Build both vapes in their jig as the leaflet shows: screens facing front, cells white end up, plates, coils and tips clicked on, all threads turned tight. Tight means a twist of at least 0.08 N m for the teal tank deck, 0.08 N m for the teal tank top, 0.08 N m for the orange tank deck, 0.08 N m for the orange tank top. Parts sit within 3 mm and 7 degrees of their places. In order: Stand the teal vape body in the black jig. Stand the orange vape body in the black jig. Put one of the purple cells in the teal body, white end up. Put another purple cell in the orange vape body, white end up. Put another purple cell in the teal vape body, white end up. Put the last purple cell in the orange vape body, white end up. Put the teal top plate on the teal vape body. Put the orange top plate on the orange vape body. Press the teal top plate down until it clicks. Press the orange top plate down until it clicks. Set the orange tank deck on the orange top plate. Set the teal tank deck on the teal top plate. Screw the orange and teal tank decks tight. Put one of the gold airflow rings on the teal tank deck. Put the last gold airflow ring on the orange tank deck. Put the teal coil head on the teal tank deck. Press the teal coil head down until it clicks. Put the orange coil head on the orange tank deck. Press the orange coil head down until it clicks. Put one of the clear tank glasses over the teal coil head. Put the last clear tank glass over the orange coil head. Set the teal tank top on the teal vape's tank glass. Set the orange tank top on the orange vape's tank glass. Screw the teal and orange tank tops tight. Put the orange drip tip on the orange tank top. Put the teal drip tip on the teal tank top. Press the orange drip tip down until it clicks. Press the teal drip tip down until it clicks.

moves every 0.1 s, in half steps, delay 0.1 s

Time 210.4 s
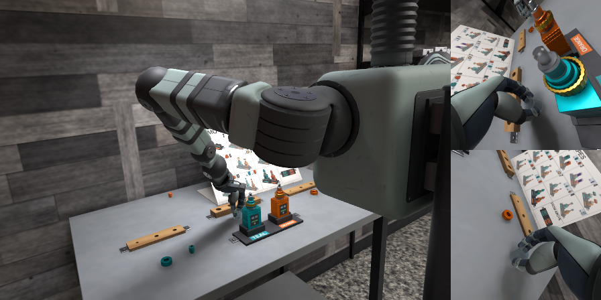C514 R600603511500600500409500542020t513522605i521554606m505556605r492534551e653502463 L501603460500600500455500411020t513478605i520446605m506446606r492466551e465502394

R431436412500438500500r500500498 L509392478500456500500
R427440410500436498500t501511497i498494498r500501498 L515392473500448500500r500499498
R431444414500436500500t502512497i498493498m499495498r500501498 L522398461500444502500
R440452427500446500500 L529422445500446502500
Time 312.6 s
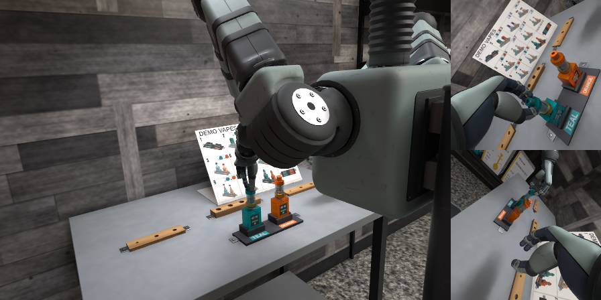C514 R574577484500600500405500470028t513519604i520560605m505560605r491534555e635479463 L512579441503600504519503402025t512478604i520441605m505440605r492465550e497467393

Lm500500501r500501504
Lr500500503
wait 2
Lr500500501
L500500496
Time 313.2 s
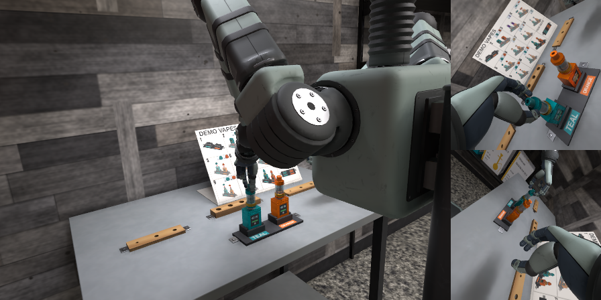C514 R574577484500600500405500470028t513519604i520560605m505560605r491534555e635479463 L512579441503600504519503402028t512481604i520440605m505440606r492466555e498467393

L500488496
L500466496
L499462486498498502500
L496480468494500506500
L496498466494500508500
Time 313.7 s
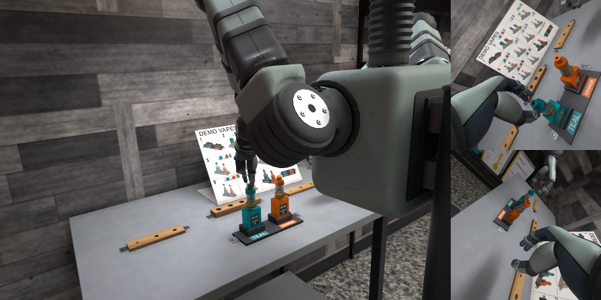C514 R574577484500600500405500470028t513519604i520560605m505560605r491534555e635479463 L512574439502600503520502402028t512481604i520440605m505440606r492466556e500462388

L497508482496500504500
L498512496
L498514498
L498514496
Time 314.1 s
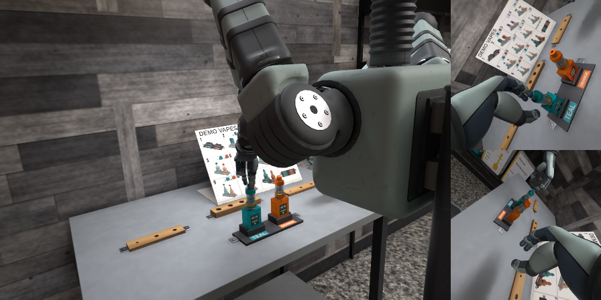C514 R574577484500600500405500470028t513519604i520560605m505560605r491534555e635479463 L511575436500600501519501402027t512481604i520442605m505440606r492466556e501463389

L498518494i500498501
L498518494i500497501
Li500496501
L496508494
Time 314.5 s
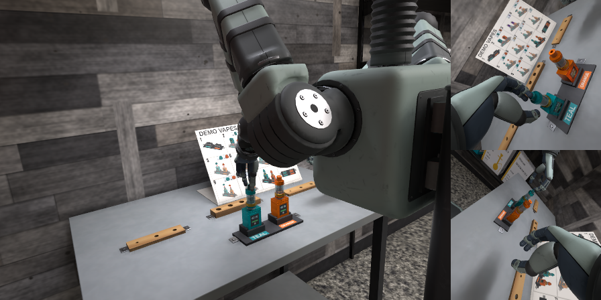C514 R574577484500600500405500470028t513519604i520560605m505560605r491534555e635480463 L511576437500600502519502402026t512481604i520444604m505440606r492466556e500464390

L496496494i500494502
L496484494i500494502
L498476496
L500478496i500501500
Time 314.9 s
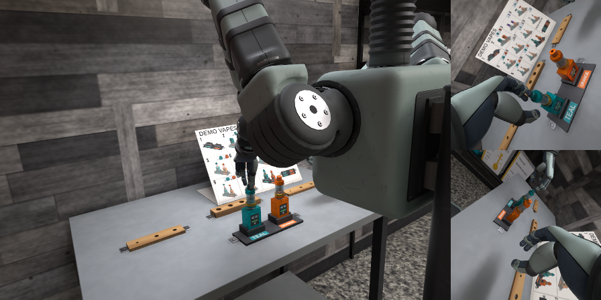C514 R574578485500600500405500470028t513519604i520560605m505560605r491534555e635480463 L511574436500600500519500402029t512481604i520438606m505440606r492466556e501461386

L502488496i500503499
hold
hold
hold
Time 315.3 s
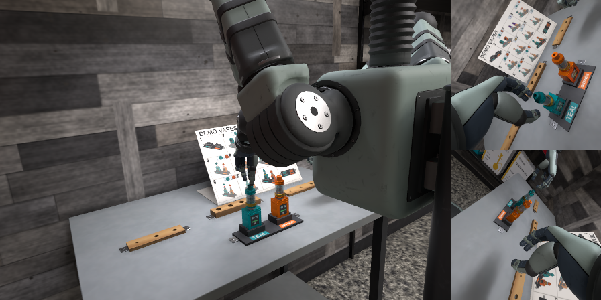C514 R574577484500600500405500470028t513519604i520560605m505560605r491534555e635479463 L511572436500600500519500402028t512481604i520440605m505440606r492466556e501460385

hold
L501498514
L504500528
L505512526
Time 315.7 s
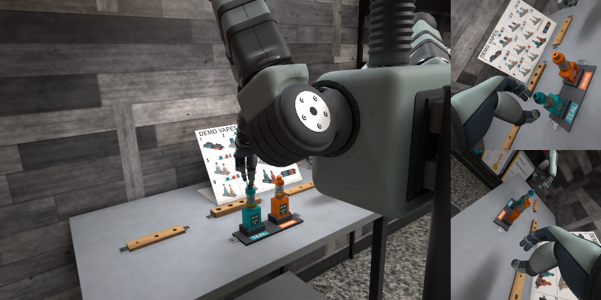C514 R574577484500600500405500470028t513519604i520560605m505560605r491534555e635479463 L511572438500600500519500402028t512481604i520440605m505440606r492466556e502461387

L503526514
L500532502
L498530498
L498518496
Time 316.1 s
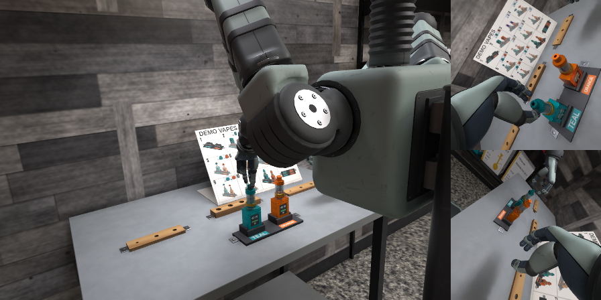C514 R574578485500600500404500470028t513519604i520560605m505560605r491534555e635479463 L512577442500600500519500402028t512481604i520440605m505440606r492466556e502466393

hold
hold
hold
Lt501499500i500501500m500503499
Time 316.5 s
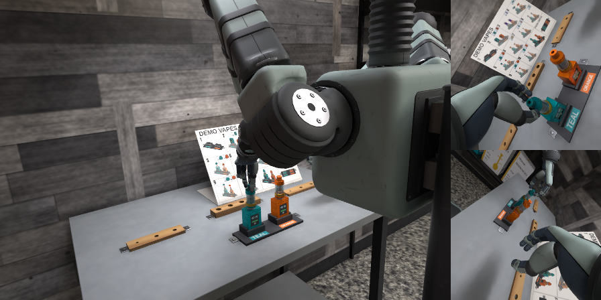C514 R574577484500600500405500470028t513519604i520560605m505560605r491534555e635479463 L512579441500600500519500402028t512481604i520440605m505440606r492466556e502466394

Lt501495500i500505500m500506499
Lt500492500i500508500
Lt500496500i500505500m500504500
Lt500496500i500505500m500504500
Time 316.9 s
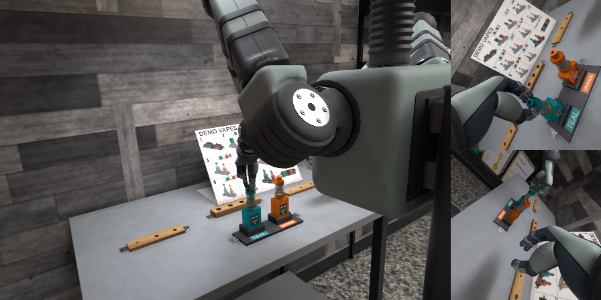C514 R574577484500600500405500470028t513519604i520560605m505560605r491534555e635479463 L512579441500600500519500402016t513475604i520447605m505446605r492466556e502466394

Lt500496500i500504500m501504500
Lm501504500
Lt500498499i500501499m500500499
L500500496t501495498i499503499m500501499r500500498
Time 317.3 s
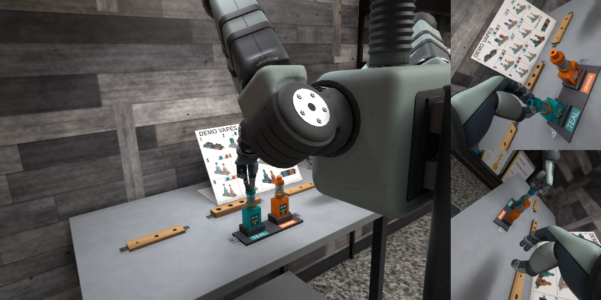C514 R574577484500600500405500470028t513519604i520560605m505560605r491534555e635479463 L512579441500600500519500402011t513473604i520449605m505449605r492466555e502466394

Lt501493498m499502499
L500496496t501491498i499505499m500504499r500500497
L500484496t500491497i499506498m500505498
L498474498i499507498r500500498
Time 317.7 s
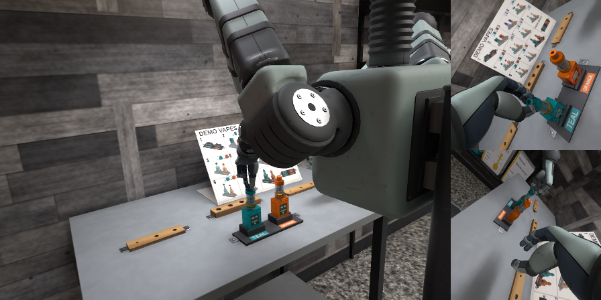C514 R574578484500600500405500470028t513519604i520560605m505560605r491534555e635479463 L512578441500600500519500402008t513471604i520450605m505449605r492466553e502465393

Lm500505498r500500498
L500496496r500500498
Li499505498r500500498
hold
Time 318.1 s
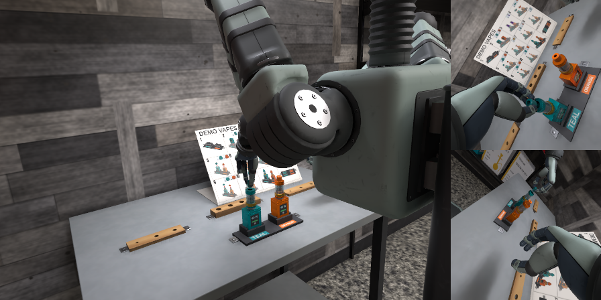C514 R574577484500600500405500470028t513519604i520560605m505560605r491534555e635479463 L512576441500600500519500402008t512471604i520451605m505450604r492466550e502464391

Lr500500498
hold
hold
Lr500499499
R498498496
